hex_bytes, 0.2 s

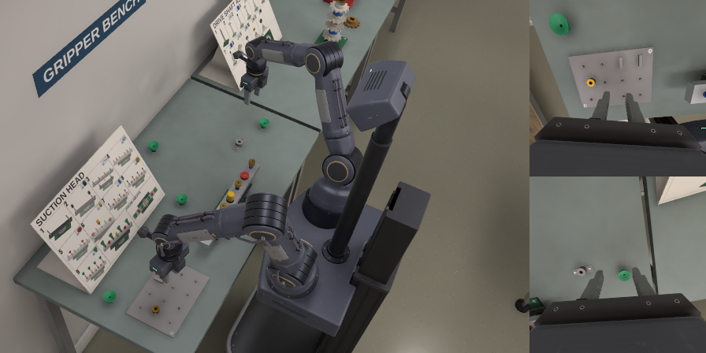R 121 1438 1533, 1 100 0, 57 -1 82, 52. L -102 1457 795, 0 100 0, 59 0 81, 29. Base. Camera 1571, 9 77 63, 99 -12 0

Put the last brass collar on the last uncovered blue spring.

8008008008008008008657C062D8FF7E67FB9C5BD9800800800
